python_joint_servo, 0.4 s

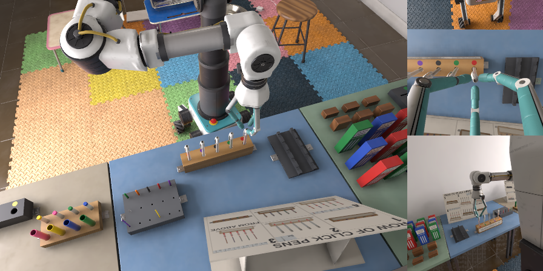R joints 59 43 -76 120 68 -92 21, 476 -124 912, -2 4 -100, 62 79 2, 15, tips 0 -14 200, 12 7 200, -12 7 200. Torso joints 446. Camera 827 -406 1556, -50 20 -84, 43 90 -4
arm.servo_j([1.031, 0.756, -1.330, 2.091, 1.188, -1.607, 0.371])
arm.gripper.move(0.015)
arm.move_thumb(0.000, -0.014, 0.200)
arm.move_index(0.012, 0.007, 0.200)
arm.move_middle(-0.012, 0.007, 0.200)
torso.move(0.446)

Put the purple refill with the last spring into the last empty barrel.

arm.servo_j([1.058, 0.888, -1.282, 2.099, 1.255, -1.602, 0.252])
arm.move_thumb(0.000, -0.013, 0.199)
